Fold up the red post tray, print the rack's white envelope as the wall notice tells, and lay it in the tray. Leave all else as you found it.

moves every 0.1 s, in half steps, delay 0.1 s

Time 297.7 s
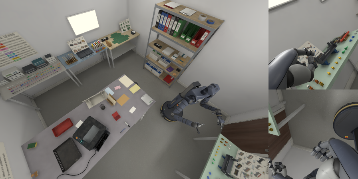C560 R769837302598500518500600499053t515513625i521580625m504581625r488581622l473583609e684862342 L852857302501583444493556583000t532422594i529390621m505460564r490463559l478463555e854891399

L500502496 B530499476
L498500498 B536499471
B541499466
R498502498 B547498461
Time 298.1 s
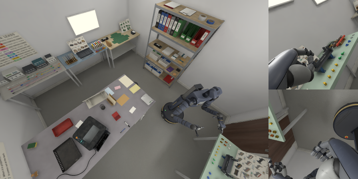C560 R763837289600500509500600499053t515513625i521580625m504581625r488581622l473583609e681862336 L845857283497583444500556583000t532422594i529390621m505460564r490463559l478463555e856891378

B551498456
B555497454
B559497451
B563497448
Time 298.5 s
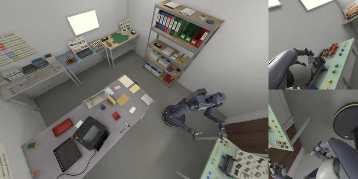C560 R751838272600500497500600500053t515513625i521580625m504581625r488581622l473583609e676862331 L832857256490583445510556583000t532422594i529390621m505460564r490463559l478463555e855891353

B566497446
L498502498 B568496443
B570496440
B571496440
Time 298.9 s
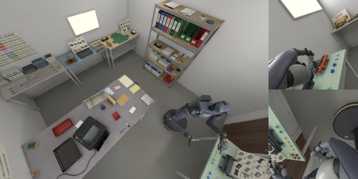C560 R733838251598500480500600500053t515513625i521580625m504581625r488581622l473583609e668862321 L810858221481583448523556580000t532422594i529390621m505460564r490463559l478463555e848891313

B571496440
B572496440
B572496441
R498500500 B570496441
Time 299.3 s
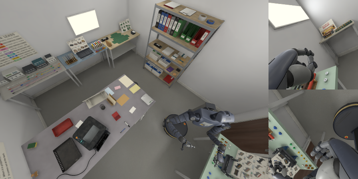C560 R705837230592500460500600500053t515513625i521580625m504581625r488581622l473583609e655862311 L774858185470583453540556573000t532422594i529390621m505460564r490463559l478463555e828891261

B568496442
B566496444
B564496447
B561496450
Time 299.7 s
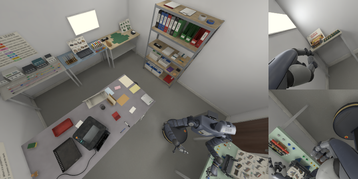C560 R678838217583500444500600500053t515513625i521580625m504581625r488581622l473583609e644862306 L737858160462583459552556565000t532422594i529390621m505460564r490463559l478463555e805891226

B557497454
B552497458
B548497461
B543498465
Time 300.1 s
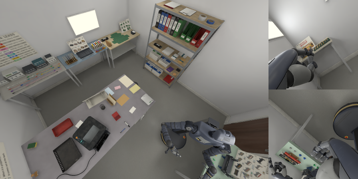C560 R657838210575500434500600500053t515513625i521580625m504581625r488581622l473583609e636862303 L709858146457583464560555557000t532422594i529390621m505460564r490463559l478463555e788891206

L502498502 B537498471
B532498475
R504498502 B526499481
R504498500 L504498502 B520499488
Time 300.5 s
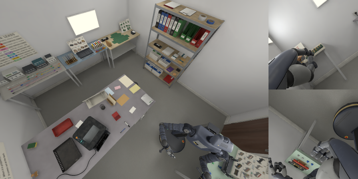C560 R638838208567500426500600500053t515513625i521580625m504581625r488581622l473583609e628862302 L682858138453583470567555550000t532422594i529390621m505460564r490463559l478463555e767891188

B514499492
B507499496
hold
hold
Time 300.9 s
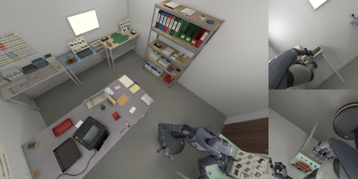C560 R634838206566500425500600500053t515513625i521580625m504581625r488581622l473583609e626862300 L677858135453583470567555549000t532422594i529390621m505460564r490463559l478463555e763891184

hold
hold
hold
hold
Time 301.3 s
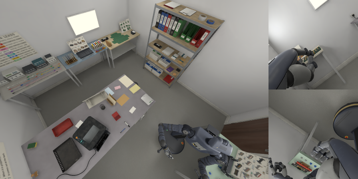C560 R634837206566500424500600500053t515513625i521580625m504581625r488581622l473583609e626862301 L677858136453583470567556549000t532422594i529390621m505460564r490463559l478463555e763891184

hold
hold
hold
hold
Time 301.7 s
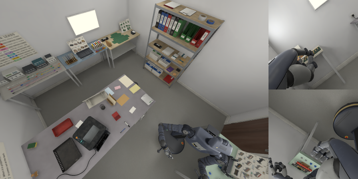C560 R634837206565500424500600500053t515513625i521580625m504581625r488581622l473583609e626862301 L677858136453583471567556549000t532422594i529390621m505460564r490463559l478463555e763891184

B502500499
B507500496
B515500492
B525500490
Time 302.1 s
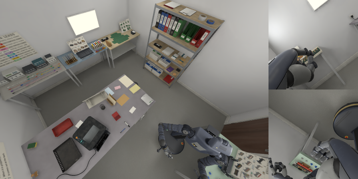C560 R632837207564500423500600500053t515513625i521580625m504581625r488581622l473583609e626862301 L674857136452583471568556547000t532422594i529390621m505460564r490463559l478463555e761891183

B533500489
B541500486
B548500481
B553500477
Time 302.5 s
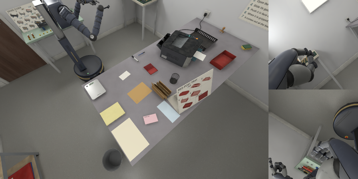C561 R381683638451500587500600500053t515513625i521580625m504581625r488581622l473583609e368707543 L353703716552583519424556466000t532422594i529390621m505460564r490463559l478463555e256737684

B558500472
B563499468
L504500499 B566499465
B567499464
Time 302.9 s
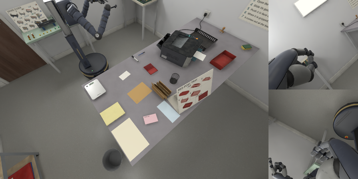C561 R405683641460500592500600500053t515513625i521580625m504581625r488581622l473583609e383707548 L385703721554583514421556474000t532422594i529390621m505460564r490463559l478463555e284737699

R502500498 B568499462
B568499461
R500500498 B566499462
B564499463
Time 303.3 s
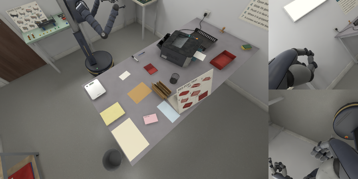C561 R437683641472500596500600500053t515513625i521580625m504581625r488581622l473583609e405707552 L427703723555583507418556484000t532422594i529390621m505460564r490463559l478463555e328737715

B560499464
B555499467
B549499471
L496498499 B542499475
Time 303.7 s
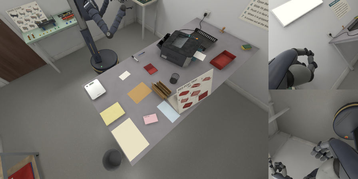C561 R460683638481500598500600500053t515513625i521580625m504581625r488581622l473583609e419707552 L458703720555583502417555492000t532422594i529390621m505460564r490463559l478463555e359737722

B535499480
B527500485
R496498501 L496498501 B518500490
B510500494
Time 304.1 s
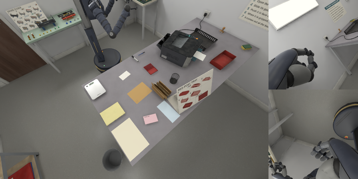C561 R472683636486500599500600500053t515513625i521580625m504581625r488581622l473583609e426707552 L474703718555583499417555496000t532422594i529390621m505460564r490463559l478463555e374737724

B504500496
B505500492
B511500484
B518500475
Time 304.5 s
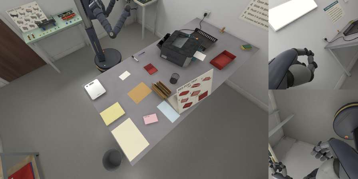C561 R472683634488500599501600500053t515513625i521580625m504581625r488581622l473583609e427707552 L476703716556583498417556497000t532422594i529390621m505460564r490463559l478463555e377737724

B524499467
B529499460
L502500498 B534499454
R500500498 B539498447
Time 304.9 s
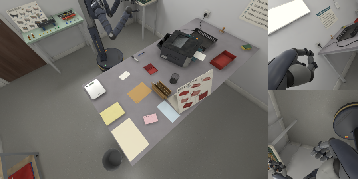C561 R481683623499500600500600500053t515513625i521580625m504581625r488581622l473583609e426707547 L494703705555583492417556506000t532422594i529390621m505460564r490463559l478463555e394737724

B544498440
R503502497 L503502497 B548497436
B551497430
R499500496 B554496426
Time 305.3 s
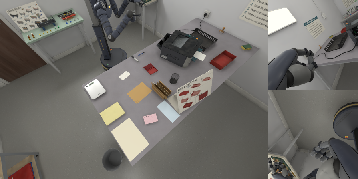C561 R495683599521500598500600500053t515513625i521580625m504581625r488581622l473583609e424707535 L525703676552583480420556524000t532422594i529390621m505460564r490463559l478463555e434737715

B556496424
B558496422
L500500498 B559496421
B560495419
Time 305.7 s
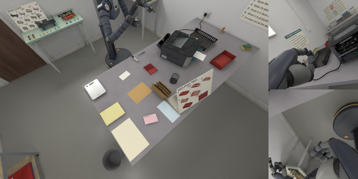C561 R502683573541500591500600500053t515513625i521580625m504581625r488581622l473583609e421707527 L548703642547583470427556540000t532422594i529390621m505460564r490463559l478463555e463737702

B560495419
B559495422
B557496424
B555496427
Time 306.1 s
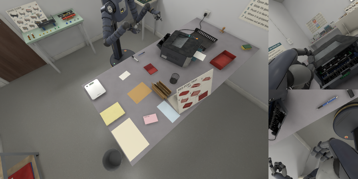C561 R504683538564500577500600500053t515513625i521580625m504581625r488581622l473583609e412707515 L567703591536583458441555559000t532422594i529390621m505460564r490463559l478463555e505737669

B552496430
B549496434
B545497440
B541497446
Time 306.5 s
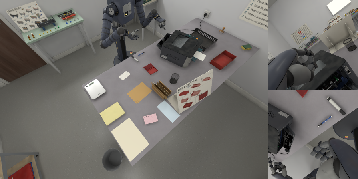C561 R500683514578500563500600500053t515513625i521580625m504581625r488581622l473583609e406707510 L572703555528583452453555569000t532422594i529390621m505460564r490463559l478463555e523737646

B536497452
R501498504 B531498459
L498498502 B525498468
L501498504 B519498475
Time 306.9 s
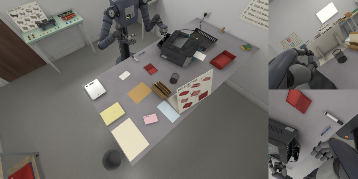C561 R494683497586500551500600500053t515513625i521580625m504581625r488581622l473583609e399707506 L570703527521583449464555575000t532422594i529390621m505460564r490463559l478463555e536737623

B514499483
R501498504 L501498506 B508499491
hold
hold
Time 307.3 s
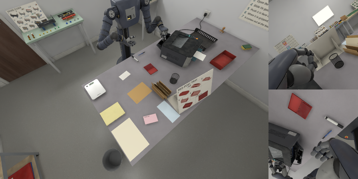C561 R492683491588500548500600500053t515513625i521580625m504581625r488581622l473583609e397707505 L570703518519583448467555576000t532422594i529390621m505460564r490463559l478463555e541737613

hold
R498500500
hold
hold
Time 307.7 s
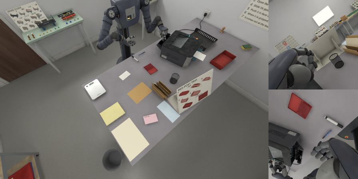C561 R491683492588500547500600500053t515513625i521580625m504581625r488581622l473583609e397707505 L570703518519583447467556576000t532422594i529390621m505460564r490463559l478463555e541737613

hold
hold
Lt500501501 B500500500
Lt500512513i498501501m500501508r500501503
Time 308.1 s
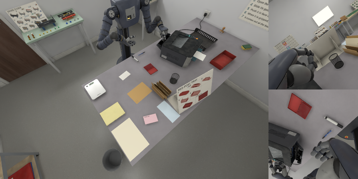C561 R491683492588500547500600500053t515513625i521580625m504581625r488581622l473583609e397707505 L569703518518583447467556576000t532422594i529390621m505460564r490463559l478463555e541737613

Lt496537528i495503502m500494534r500502522l501504509
Lt490562529i493504502m499469554r498483552l500498535
Lt486574515m498436548r497445557l496468552
Lt487553502i497502501m499442524r498431535l491437537
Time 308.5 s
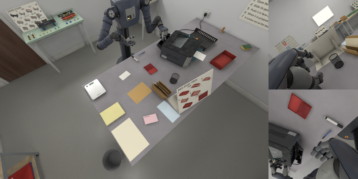C561 R491683492588500547500600500053t515513625i521580625m504581625r488581622l473583609e397707505 L569703518518583447467556576057t523483627i522393623m504429621r488445613l477459594e541737613

Lt492529496l495442512
Lm500489499r500479498l499466494
Lr500493499l500486494
R503502503 L503500503
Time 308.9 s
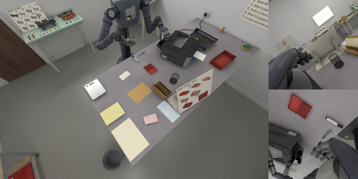C561 R491683492588500547500600500053t515513625i521580625m504581625r488581622l473583609e397707505 L569703518518583447467556576096t516512623i521394624m504395626r488394622l472399604e541737613

R516508517 L522496517498496498500m500499500e531496528
R531516536500498500500 L546492532493492497500e546494549
R550526556500496500500 L571488549489490498500
R563534570500494500500 L589486564487486499500
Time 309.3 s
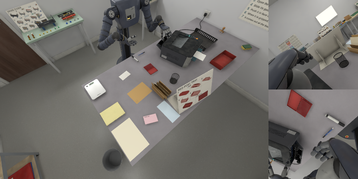C561 R498687499587500549500600500053t515513625i521580625m504581625r488581622l473583609e400710506 L579702525522580445464559572096t516512623i521394624m504394626r488393622l472396602e548736622

R566536573 L596484568485486497500
R564536572500496500500 L595484566485486495500
R564536572500494500500e551534517 L595486566487484495500
R564536574500494500500 L595486566487484497500
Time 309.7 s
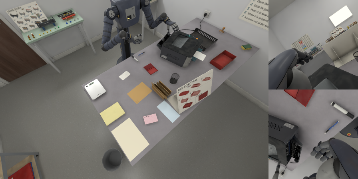C561 R512695516585500552501600500053t515513625i521580625m504581625r488581622l473583609e410717509 L600698540531573439459568561096t516512623i521394624m504394626r488393622l472396602e552734637

R564536574500496500500 L595486566487484497500
R564538574500496502500 L595484566487484495500
R564538574500496502500 L593484567487484495500
R564536572500496500500 L595486566487484497500e511488528
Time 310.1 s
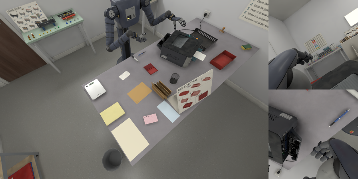C561 R526703532583500555500600500053t515513625i521580625m504581625r488581622l473583609e422724514 L622694555540566436454575548096t516512623i521394624m504394626r488393622l472396602e555731647

R564536572500494500500 L597486564487484497500e513488522
R564538572 L597486556487486495500e522484517
R566536571500496500500 L602492524489488496500e538480497
R564536574500494500500 L606500488493490497500e555476473
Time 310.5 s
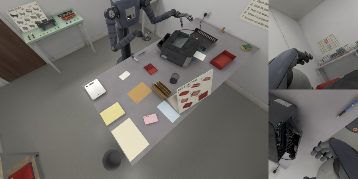C561 R539710547582499558501600500053t515513625i521580625m504581625r488581622l473583609e431728519 L641691566548559435452580537096t516512623i521394624m504394626r488393622l472396602e558728651

R566538571 L601508456e563472453
R565544567500496502500 L593516433
R561554560 L587522423
R558564548 L581528422
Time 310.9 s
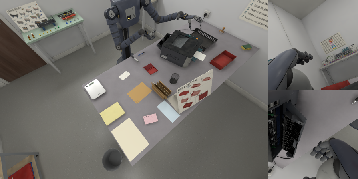C561 R553719563579499561500600500053t515513625i521580625m504581625r488581622l473583609e444731528 L663693556550558435452581534096t516512623i521394624m504394626r488393622l472396602e571722643

R549566536 L572530428
R541562526 L561528435
R531550518 L546522448e533464456
R523536511 L531516464e523472466
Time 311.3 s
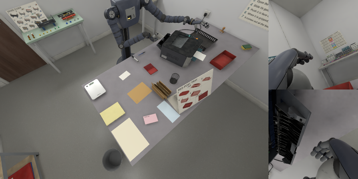C561 R565734571579499561500600500053t515513625i521580625m504581625r488581622l473583609e450734538 L680700541550557435451581534096t516512623i521394624m504394626r488393622l472396602e585710629

R512520506 L514510480e512482483
L505502493e505494495
Le502500498
R498500500500498500500
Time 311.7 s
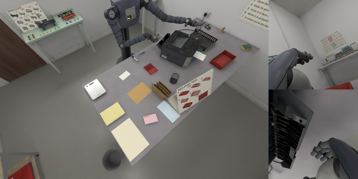C561 R566737572579500561500600500053t515513625i521580625m504581625r488581622l473583609e451734539 L682702538550557435452581534096t516512623i521394624m504394626r488393622l472396602e587707627

hold
hold
L498518498
L498536498498500500500
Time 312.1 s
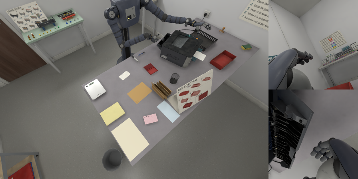C561 R566737572579500562500600500053t515513625i521580625m504581625r488581622l473583609e451733539 L682702538550557435452581534096t516512623i521394624m504394626r488393622l472396602e587707627

L498536500
L500526500
L500522500
L498518498
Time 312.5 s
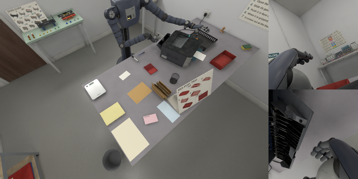C561 R566737572579500562500600500053t515513625i521580625m504581625r488581622l473583609e451733539 L682709538550557435451581533096t516512623i521394624m504394626r488393622l472396602e587707629

L498510500
L500504500
L500492498t499503499
L500478498
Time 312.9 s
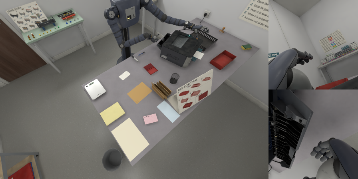C561 R566737572579500562500600500053t515513625i521580625m504581625r488581622l473583609e451733539 L682710538550557435451581534096t515510624i521394624m504394626r488393622l472396602e586708628

L500458498t499503499
L494448501t500501500
L479460517
L464476533e476530530
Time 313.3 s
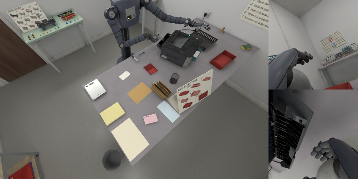C561 R566737572579500562500600500053t515513625i521580625m504581625r488581622l473583609e451733539 L681701538550557435452581533096t515513623i521394624m504394626r488393622l472396602e587707628

L458482540e472532537
L456480543e468532532
L456482541e468530530
L456484539e470526531
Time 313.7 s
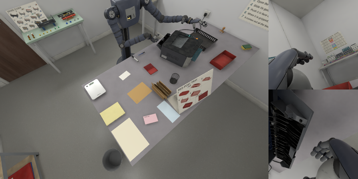C561 R566737572579500562500600500053t515513625i521580625m504581625r488581622l473583609e451733539 L672697547550557435451581533096t515513623i521394624m504394626r488393622l472396602e580715635

L455486537e470524531
L453488537e468522532
L451490538502500498500e466522532
L451492536501500496500e464522531
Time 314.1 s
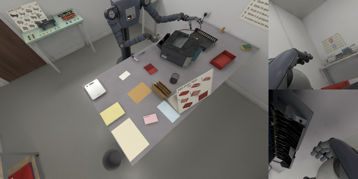C561 R566737572579500562500600500053t515513625i521580625m504581625r488581622l473583609e451733539 L662694556551557435452581533096t515513623i521394624m504394626r488393622l472396602e573721642

L448494532501500496500e460520530
L448498532501500496500e458520530
L448502532501500494500e456520531
L448504531501500494500
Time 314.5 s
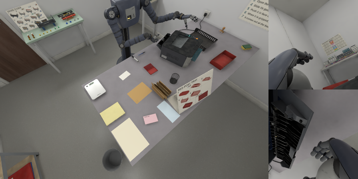C561 R566737572579500562500600500053t515513625i521580625m504581625r488581622l473583609e451734539 L649694564554555436455583534096t515513623i521394624m504394626r488393622l472396602e561727650

L447504529501500494500
L445504529503500493500
L445504529503500493500
L445504529501498494500
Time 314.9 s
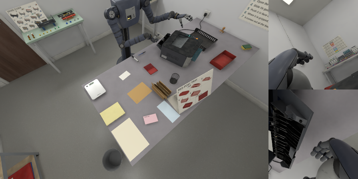C561 R566737572579500562500600500053t515513625i521580625m504581625r488581622l473583609e451734539 L638694570556553437459584535096t515513623i521394624m504394626r488393622l472396602e553729655

L447504529501498494500
L447504529501500496500
L453504527501500496500
L458504524501500494500
